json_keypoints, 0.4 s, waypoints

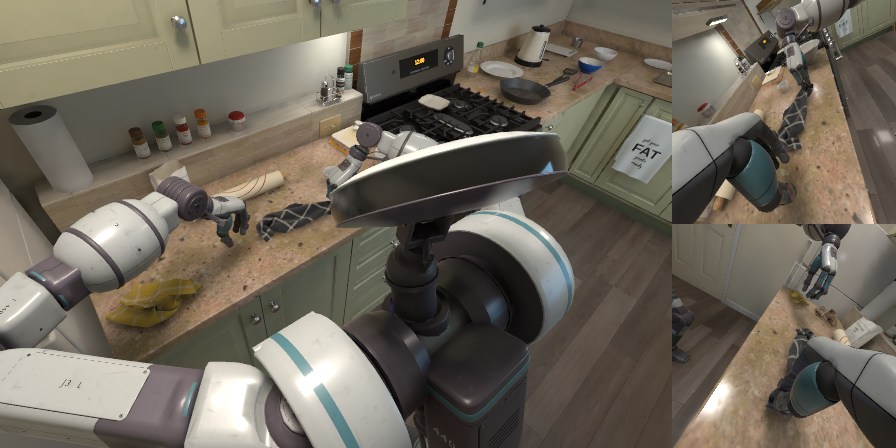R 665 -326 964, 0 -1 -100, 9 100 -1, 0, tips 24 49 154, 31 61 155, 10 62 156. L 646 79 1044, 1 1 -100, -52 86 0, 33, tips 21 -32 153, 30 -85 155, 6 -85 154. Base. Camera -66 287 1796, 55 -45 -71, -60 -80 4
{"right": {"points": [665.5, -324.8, 1083.6, 664.3, -335.7, 963.7, 666.1, -315.7, 963.5], "thumb": [23.8, 49.4, 154.4], "index": [31.0, 61.2, 154.6], "middle": [10.4, 62.4, 155.6]}, "left": {"points": [645.0, 78.1, 1164.2, 631.9, 101.4, 1044.3, 659.3, 56.1, 1044.2], "thumb": [21.4, -31.6, 153.2], "index": [29.7, -84.9, 154.6], "middle": [5.6, -84.8, 154.2]}, "base": [0.0, 0.0, 0.000]}

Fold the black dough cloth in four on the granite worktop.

{"right": {"points": [665.5, -325.1, 1083.6, 664.3, -335.9, 963.7, 666.1, -315.8, 963.5], "thumb": [25.8, 87.5, 136.6], "index": [27.8, 38.2, 143.5], "middle": [7.2, 49.1, 148.8]}, "left": {"points": [671.1, 31.9, 1147.6, 661.1, 56.5, 1027.5, 682.8, 7.3, 1027.7], "thumb": [21.5, -31.2, 153.3], "index": [29.7, -84.8, 154.6], "middle": [5.5, -84.7, 154.3]}, "base": [0.0, -0.1, 0.000]}
